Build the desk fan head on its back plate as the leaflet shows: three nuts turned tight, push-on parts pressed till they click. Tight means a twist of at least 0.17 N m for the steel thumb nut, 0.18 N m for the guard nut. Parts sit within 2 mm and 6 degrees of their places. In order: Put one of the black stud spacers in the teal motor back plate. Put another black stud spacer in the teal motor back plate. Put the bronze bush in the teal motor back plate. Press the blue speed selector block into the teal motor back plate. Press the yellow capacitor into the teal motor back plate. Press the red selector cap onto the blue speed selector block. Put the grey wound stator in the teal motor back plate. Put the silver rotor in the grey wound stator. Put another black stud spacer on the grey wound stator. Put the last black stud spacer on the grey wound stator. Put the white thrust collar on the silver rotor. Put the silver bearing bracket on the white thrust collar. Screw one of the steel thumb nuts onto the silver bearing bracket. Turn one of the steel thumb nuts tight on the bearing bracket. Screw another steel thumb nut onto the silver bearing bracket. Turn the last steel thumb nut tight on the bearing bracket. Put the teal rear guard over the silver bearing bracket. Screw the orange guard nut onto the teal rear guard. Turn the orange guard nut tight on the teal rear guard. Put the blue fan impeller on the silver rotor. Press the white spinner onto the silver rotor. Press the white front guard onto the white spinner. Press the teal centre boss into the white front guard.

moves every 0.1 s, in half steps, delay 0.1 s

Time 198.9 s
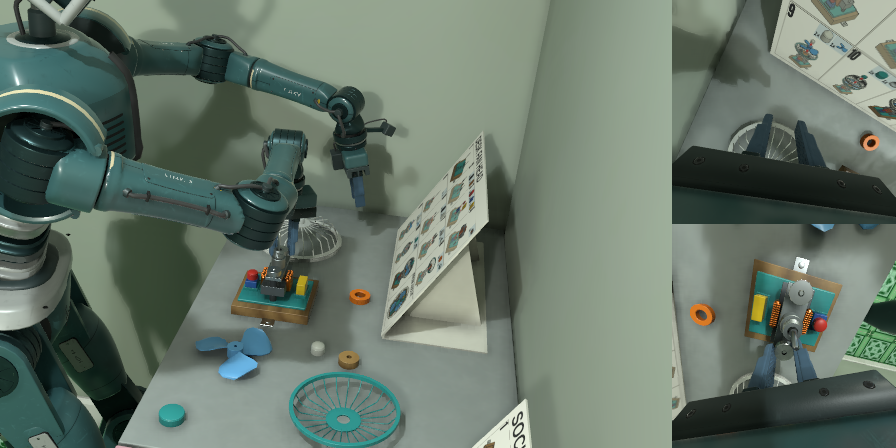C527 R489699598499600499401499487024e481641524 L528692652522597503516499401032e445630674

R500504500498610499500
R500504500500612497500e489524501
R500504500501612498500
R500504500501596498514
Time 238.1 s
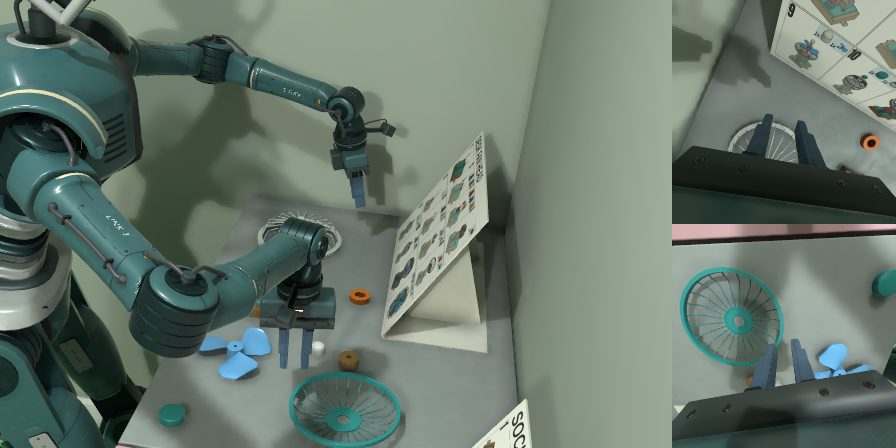C527 R499701512499600500400499495021e465633449 L528692652522597503516499401032e445630674

R504528465
R502514484
hold
hold
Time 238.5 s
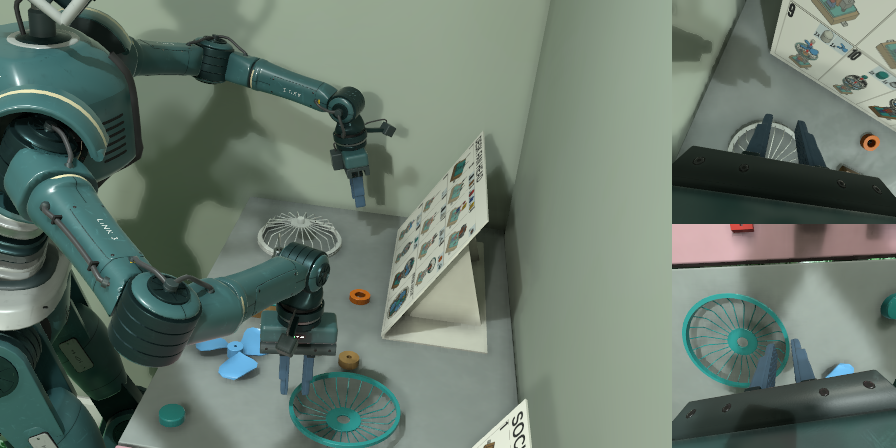C527 R499706506499600500400499495021e461634445 L528692652522597503516499401032e445630674

hold
R496520502
R494538505500504500500
R493546502
R497538500
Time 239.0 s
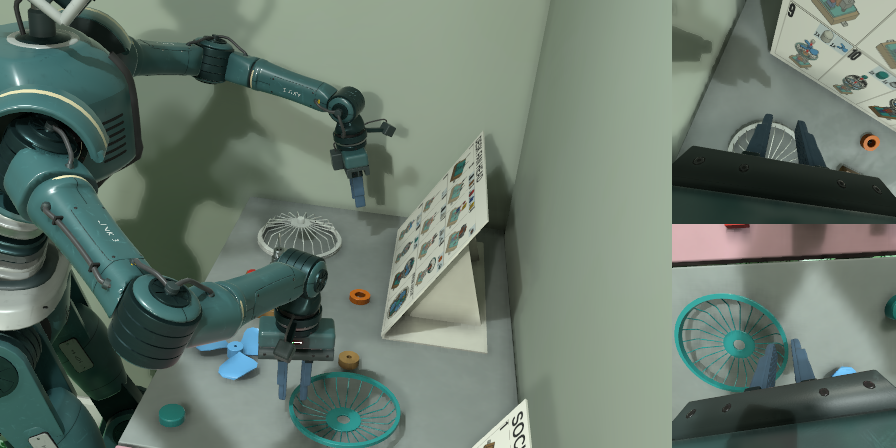C527 R498711506499600500400499497021e461636446 L528692652522597503516499401032e445630674

R500522500
hold
R500500500
R499500502502500501479
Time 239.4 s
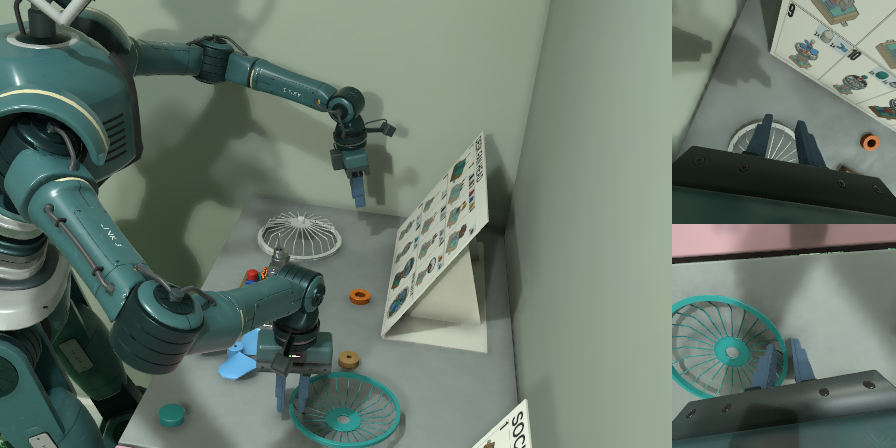C527 R498715506499600500400499497021e461637446 L528692652522597503516499401032e445630674

hold
R500500500
hold
hold
